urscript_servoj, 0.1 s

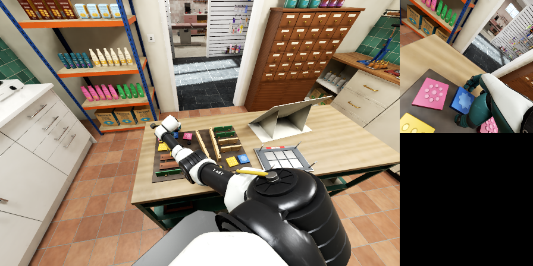R joints 43 4 41 -21 -53 40, 652 -323 25, 0 0 -100, 83 -56 0, 64, tips 15 7 124, 24 87 126, 6 86 125, -10 40 66, -22 39 60. Torso joints 429. Base. Head -40 46. Camera 56 -56 693, 53 -45 -72, -64 -77 0
servoj([0.7487, 0.0622, 0.7196, -0.3613, -0.9322, 0.7056])
rq_move(84)
set_thumb([0.015, 0.007, 0.124])
set_index([0.024, 0.087, 0.126])
set_middle([0.006, 0.086, 0.125])
set_ring([-0.010, 0.040, 0.066])
set_little([-0.022, 0.039, 0.060])
set_torso([0.429])
set_base([0.000, 0.000, 0.0000])
set_head([-0.6985, 0.7986])

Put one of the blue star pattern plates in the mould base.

servoj([0.7501, 0.0622, 0.7178, -0.3630, -0.9299, 0.7070])
rq_move(90)
set_thumb([0.015, 0.010, 0.124])
set_index([0.024, 0.084, 0.126])
set_middle([0.006, 0.083, 0.125])
set_ring([-0.010, 0.041, 0.066])
set_little([-0.021, 0.039, 0.060])
set_base([0.000, 0.000, 0.0005])
